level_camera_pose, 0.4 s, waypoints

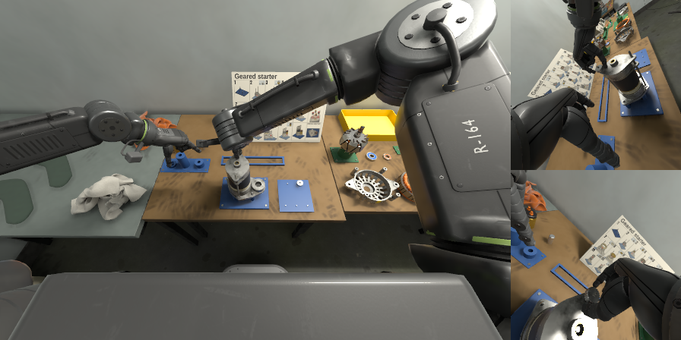R -56 420 355, 1 100 -1, 0 1 100, 19, tips 13 18 104, 13 61 105, 5 36 61, -9 34 54, -19 33 47. L -216 411 323, 0 100 0, -82 0 -57, 59, tips 13 9 104, 13 -87 104, 5 -37 62, -8 -34 55, -18 -33 50. Base. Head 0 56. Camera 627, 0 83 56, 100 0 0
R486605339501600499500501600019t500500500i500500500m500500500r500500500l500500500 L446603331500600500418500443059t500500500i500500500m500500500r500500500l500500500 B500500500 E500500

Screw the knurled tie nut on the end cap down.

R486605339501600499424501565019t500499500r500500501l500500502 L446603331500600500418500443058m500501499 E500499
